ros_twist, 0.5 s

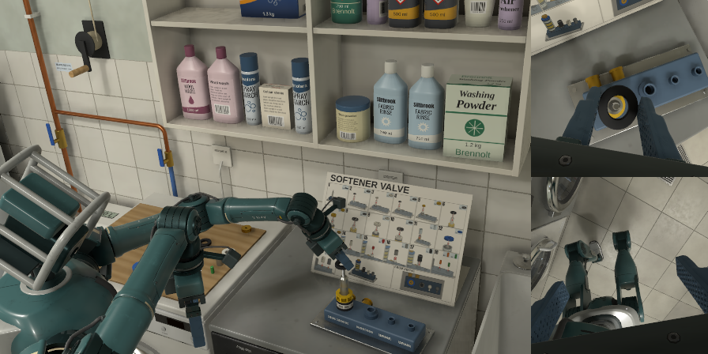R 311 -165 345, 0 0 -100, 0 -100 0, 110. L 693 136 196, 49 10 -87, 20 -98 0, 38. Base. Camera 322 -1096 1092, 14 88 -45, 98 -20 -9

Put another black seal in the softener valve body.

right_twist: {linear: {x: 0.000, y: 0.000, z: 0.000}, angular: {x: 0.00, y: 0.00, z: 0.00}}
right_gripper: {position: 0.110}
left_twist: {linear: {x: -0.001, y: 0.000, z: -0.063}, angular: {x: -0.01, y: 0.01, z: -0.01}}
left_gripper: {position: 0.036}
cmd_vel: {linear: {x: 0.000, y: 0.000}, angular: {z: 0.000}}
